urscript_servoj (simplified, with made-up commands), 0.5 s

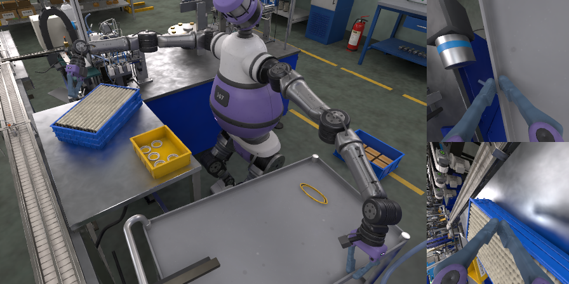R joints 93 22 -82 25 -63 65 -136, 783 -263 1048, 49 53 -70, -53 -46 -72, 0. L joints 65 81 -80 23 113 -64 -69, 324 901 874, 31 17 -94, -7 -98 -20, 6. Torso joints 203. Camera 885 1002 1699, -43 -64 -64, -83 56 0
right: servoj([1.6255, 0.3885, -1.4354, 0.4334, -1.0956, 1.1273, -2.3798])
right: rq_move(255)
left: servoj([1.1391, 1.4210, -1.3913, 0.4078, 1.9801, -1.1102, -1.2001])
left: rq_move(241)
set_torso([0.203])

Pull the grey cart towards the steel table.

right: servoj([1.6294, 0.3871, -1.4351, 0.4294, -1.0954, 1.1316, -2.3798])
left: servoj([1.0809, 1.6589, -1.4701, 0.8229, 1.9851, -0.9754, -0.9300])
left: rq_move(255)
set_torso([0.201])
